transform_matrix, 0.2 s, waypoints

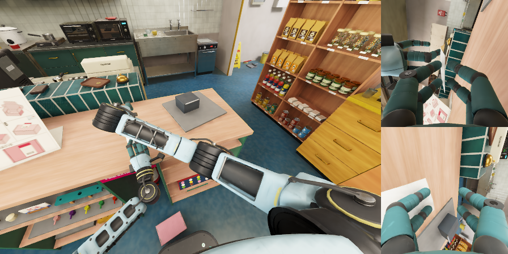R 634 88 1015, 79 -3 -62, 62 -2 79, 47, tips 19 -31 131, 19 31 131, -19 31 131, -19 -31 132. L 532 77 952, 98 10 18, 19 -19 -96, 8, tips 19 12 132, 19 -12 131, -19 -11 131, -19 12 131. Base. Head -20 45. Camera 130 -26 1386, 66 -24 -71, -34 -94 0
right matrix: 0.040 0.617 0.786 0.634 0.999 -0.022 -0.033 0.088 -0.003 0.787 -0.617 1.015; gripper: 0.047; thumb: 0.019 -0.031 0.131; index: 0.019 0.031 0.131; middle: -0.019 0.031 0.131; ring: -0.019 -0.031 0.132
left matrix: 0.059 0.193 0.979 0.532 -0.977 -0.189 0.096 0.077 0.203 -0.963 0.177 0.952; gripper: 0.008; thumb: 0.019 0.012 0.132; index: 0.019 -0.012 0.131; middle: -0.019 -0.011 0.131; ring: -0.019 0.012 0.131
base: 0.000 0.000 0.000
head: -0.343 0.786

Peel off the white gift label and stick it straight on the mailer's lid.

right matrix: 0.040 0.621 0.782 0.634 0.999 -0.025 -0.032 0.087 0.000 0.783 -0.622 1.014; thumb: 0.019 -0.032 0.131; index: 0.019 0.032 0.131; middle: -0.019 0.032 0.131; ring: -0.019 -0.031 0.131
left matrix: 0.063 0.185 0.981 0.533 -0.977 -0.188 0.098 0.077 0.203 -0.965 0.169 0.952; gripper: 0.000; thumb: 0.019 0.004 0.132; index: 0.019 -0.006 0.131; middle: -0.019 -0.005 0.131; ring: -0.019 0.006 0.131
head: -0.332 0.784
